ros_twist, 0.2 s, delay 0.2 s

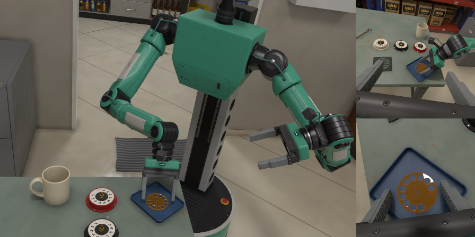R 644 117 28, 44 28 -85, 54 -84 0, 85. L 590 360 305, 43 -78 -45, -87 -49 2, 110. Camera 1402 446 822, -79 -33 -51, -47 87 17

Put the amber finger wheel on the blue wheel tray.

right_twist: {linear: {x: -0.062, y: -0.040, z: 0.188}, angular: {x: 0.00, y: 0.00, z: 0.00}}
right_gripper: {position: 0.095}
left_twist: {linear: {x: 0.000, y: 0.000, z: 0.000}, angular: {x: 0.00, y: 0.00, z: 0.00}}
left_gripper: {position: 0.110}
